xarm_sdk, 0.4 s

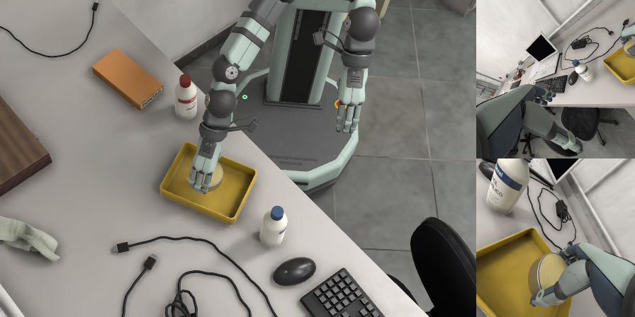R 651 -278 972, 0 -1 -100, 96 -27 0, 73, tips 13 -5 104, 18 80 106, 3 81 105, -11 78 102. L 561 3 1164, 0 0 -100, -100 0 0, 81, tips 13 10 103, 18 -89 104, 3 -89 105, -11 -90 102. Camera 1384 -241 2389, -48 2 -87, -6 100 5
right.set_servo_cartesian([651.0, -278.2, 972.3, -179.9, 0.6, 74.4])
right.set_gripper_position(771)
right.move_thumb(12.9, -5.2, 104.3)
right.move_index(17.6, 79.8, 106.2)
right.move_middle(2.9, 81.2, 105.5)
right.move_ring(-10.6, 78.2, 101.9)
left.set_servo_cartesian([560.8, 3.4, 1164.1, 179.9, 0.1, -90.0])
left.set_gripper_position(850)
left.move_thumb(12.6, 10.3, 103.3)
left.move_index(17.8, -89.0, 104.3)
left.move_middle(3.4, -89.5, 105.3)
left.move_ring(-10.6, -90.1, 102.1)

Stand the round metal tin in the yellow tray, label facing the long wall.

right.set_servo_cartesian([663.3, -235.9, 973.9, -180.1, 0.2, 72.9])
right.set_gripper_position(614)
right.move_thumb(11.5, 20.9, 105.4)
right.move_index(17.5, 68.1, 107.9)
right.move_middle(3.2, 70.3, 105.3)
right.move_ring(-9.7, 71.5, 102.0)
left.set_servo_cartesian([560.7, 3.1, 1164.0, 180.0, 0.1, -89.9])
